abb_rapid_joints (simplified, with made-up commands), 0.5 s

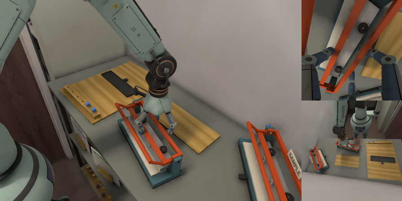R joints 17 28 111 3 36 -7, 437 -140 96, 1 0 -100, 97 -23 1, 79, tips 0 -56 147, 37 20 146, -38 22 146. Torso joints 304. Base. Camera 97 -504 614, 50 59 -63, 77 -63 3
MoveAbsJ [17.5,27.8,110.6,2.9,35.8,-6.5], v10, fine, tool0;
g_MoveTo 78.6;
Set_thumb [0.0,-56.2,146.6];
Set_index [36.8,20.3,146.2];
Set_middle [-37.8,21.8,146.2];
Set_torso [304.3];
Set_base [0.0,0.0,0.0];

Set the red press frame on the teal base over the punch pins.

MoveAbsJ [17.5,27.9,110.6,3.1,35.6,-6.7], v10, fine, tool0;
g_MoveTo 114.9;
Set_thumb [0.0,-70.9,146.5];
Set_index [56.4,32.2,146.4];
Set_middle [-55.9,32.1,146.4];
Set_base [0.0,0.2,0.0];
